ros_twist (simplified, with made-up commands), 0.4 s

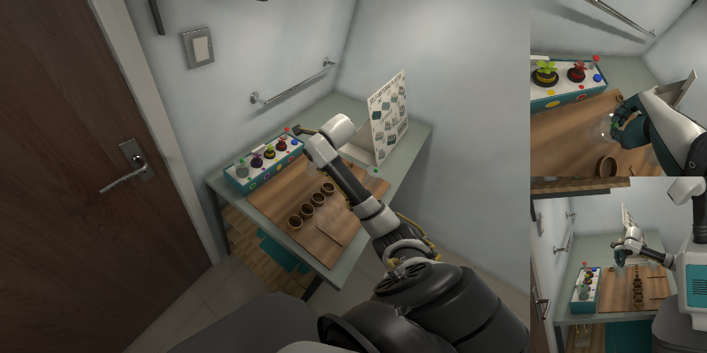R 478 -478 130, 4 -3 -100, 76 -64 5, 7, tips 15 36 124, 24 58 125, 7 57 125, -10 40 64, -21 39 57. Base. Head -28 45. Camera 87 -43 623, 59 -33 -74, -47 -88 2

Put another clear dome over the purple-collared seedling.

twist: {linear: {x: 0.049, y: 0.075, z: 0.146}, angular: {x: 0.00, y: -0.01, z: 0.23}}
gripper: {position: 0.000}
thumb: {thumb_x: -0.002, thumb_y: 0.008, thumb_z: -0.001}
index: {index_x: 0.000, index_y: -0.003, index_z: 0.001}
middle: {middle_x: -0.002, middle_y: -0.004, middle_z: 0.000}
ring: {ring_x: 0.000, ring_y: 0.000, ring_z: -0.009}
little: {little_x: 0.002, little_y: 0.003, little_z: -0.006}
cmd_vel: {linear: {x: 0.000, y: 0.000}, angular: {z: 0.000}}
head: {pan: 0.00, tilt: 0.00}
